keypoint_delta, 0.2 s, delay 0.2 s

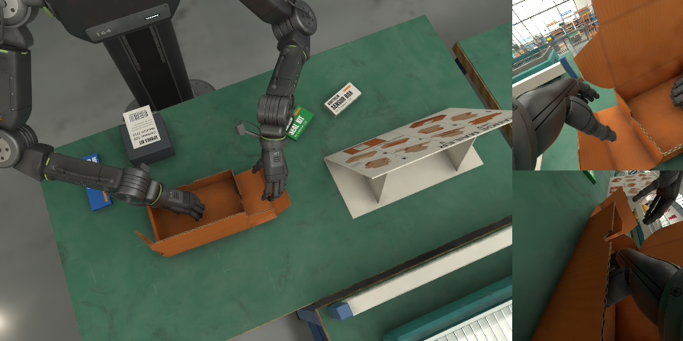R -183 1111 240, 5 96 -27, 100 -3 9, 36, tips 13 15 104, 17 62 105, 3 65 105, -10 66 102, -23 67 92. L 15 1006 288, -30 93 -20, -35 9 93, 67, tips 13 -1 106, 17 -79 106, 3 -82 105, -10 -83 102, -23 -83 88. Base. Camera 1927, 0 95 30, 100 0 0

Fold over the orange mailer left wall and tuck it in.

R500518498492500501501501501t510502500i501512501m500500500r500500500l500500500 L600546541457481477483481474t500505498i500496499m500499500r500501500l500500500 B500500500
